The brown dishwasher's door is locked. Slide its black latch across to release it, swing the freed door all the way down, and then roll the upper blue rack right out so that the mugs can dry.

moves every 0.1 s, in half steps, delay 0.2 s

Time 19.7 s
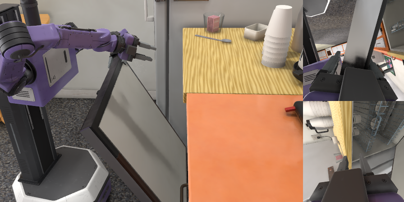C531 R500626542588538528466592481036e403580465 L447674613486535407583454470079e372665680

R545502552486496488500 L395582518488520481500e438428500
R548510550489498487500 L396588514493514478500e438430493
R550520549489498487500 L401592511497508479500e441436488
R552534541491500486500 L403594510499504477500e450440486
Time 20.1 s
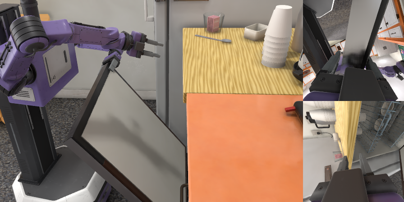C531 R508626551590535527472592473036e410580475 L429687617474528407573442463079e361653680

R550550531495500485500 L407596509501502478500e465442492
R546568515500502484500 L410600507501502478500e474450496
R538580497506504483500 L414602506503504478500e491464502
R531588483510506484500 L418604507503504478503e502476507
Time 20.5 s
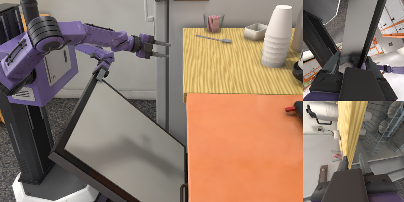C531 R518634558593528526481593469036e420586482 L411706618477530408562432462079e353644678

R523594471512506484500 L422608508504504476500e514488512
R521596466513506487500 L424612509504504476500e521500515
R517596463513506487500 L428614508504502476500e529512517
R517596463515508487500 L433616506503502478500e531526516
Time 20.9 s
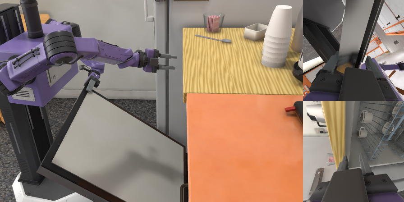C531 R522649554595518524488596476036e428599481 L397724619480534408552424461079e355642679

R517596463515508487500 L437618507505502479500e534540512
R517598463515508487500 L440622508506502477500e534554506
R517596465513506487500 L447622508506502477500e533562500
R517596463513506487500 L451622509506502477500e529572490
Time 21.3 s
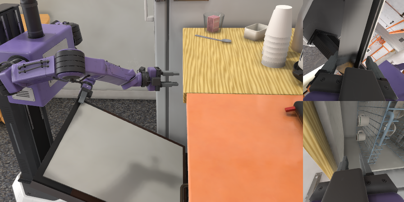C531 R525664549597510521493598484036e433614479 L387742620483537409542419460082e360648681

R517596463513506487500 L455622508505502479500e527580482
R515596464513508487500 L459620507505502479497e525584473
R514592466513508487500 L466610504503502480500e524582467
R513578470513506489500 L474598504502502482500e525576465
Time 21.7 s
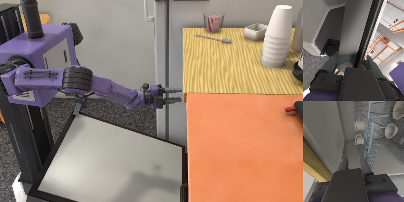C531 R528680542598501518501600492036e435629481 L378763621488540409531415458082e365662678

R509560478510504492500 L481584504504502484500e523568464
R506538483 L485572503503502488500e521558464
R502518492 L487560501502502490500e521550466
L489550502502500492500e522544470
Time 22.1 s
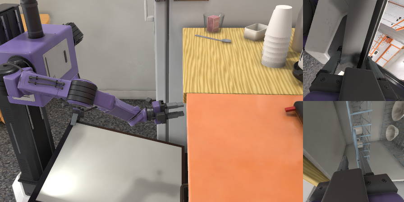C531 R531694537599493514507600499036e436640484 L374781622492542410521412457079e369675672

L492538500502500492500e518534476
L496526501e514524483
L498514500e506512491
hold
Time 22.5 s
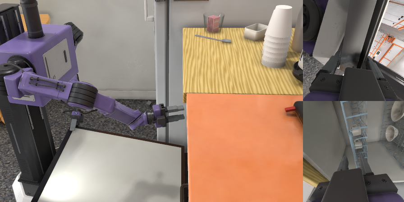C531 R531695537599493514507600499036e436641484 L372788622494543410517411457079e372681667

hold
hold
R510500500 L500504502500500500493
R524498502 L498510501500500498500
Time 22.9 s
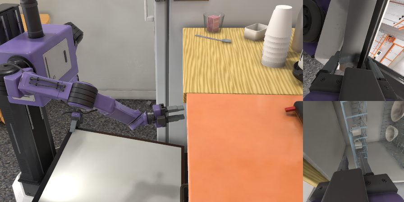C531 R531695537599493514507600499036e436641484 L372789622494543410516411456079e372682667

R542496506 L497514503500500498500e513514491
R556496507 L498512501e514512493
R566494510
R566496510 L500502500500500500511
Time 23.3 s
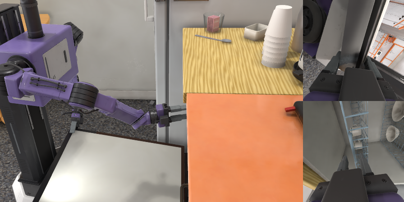C531 R537694538599493514507600499036e436643487 L372791622494543410515411457072e374684665

R556496507 L500496500
R542498506 L501490502
R524498502 L502490511e509490514
R510498502500500500464 L500494525e513494513
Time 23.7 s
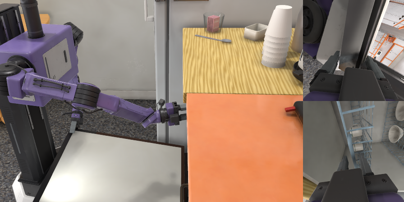C531 R547694539599493514507600499036e436648494 L372791622494543410515411457083e374684666

R502498500 L499498545e517502506
L500498562
L499494574
L500486576
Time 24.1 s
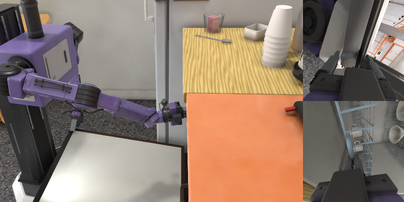C531 R548694539599493514507600499010e436648495 L372790630494543410515411457083e376683667

R492498500 L499458572
R483498502 L499430564500500500511
R462498503 L498410551
R441498506 L499410539
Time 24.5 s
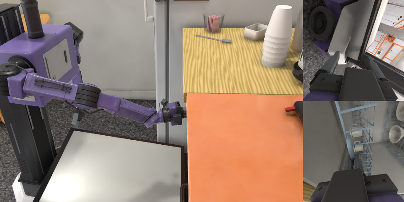C531 R547694539599493514507600499010e436648495 L372782643494543410516411456094e377679672

R416498507 L500426527
R399498509500500500500 L498448516
R382498511e496466450 L498472508
R372498510e496468458
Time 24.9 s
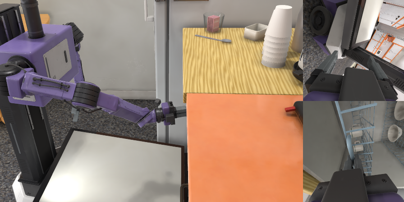C531 R536694540599493513507600499010e436642488 L372771647494544410516412456094e377665682

R368498512e494470464
R366498511e496474474
R366498511e496480481
R365498513e497488487
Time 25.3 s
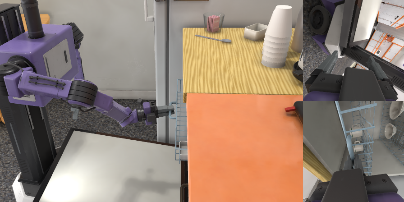C531 R511694542599493513507600499010e436637482 L372770647494543410516411457094e377663683

R365498513
R365498513
R365498513
R365498513
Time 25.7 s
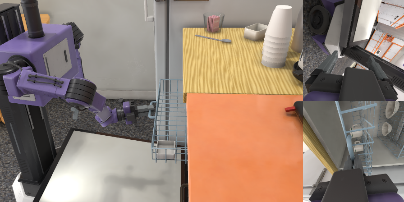C531 R489694544599492513508600499010e435635480 L372770647494543410516411457094e377663683

R365498513
R365498513e502530517
R365500513e486572480
R365500513e456624436
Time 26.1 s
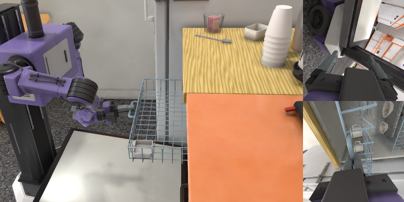C531 R470694545599492513508600499010e436637484 L372770647494543410516411457094e377663683

R367500513e421658409
R372498512e395662415
R386498512e401630441
R401498511
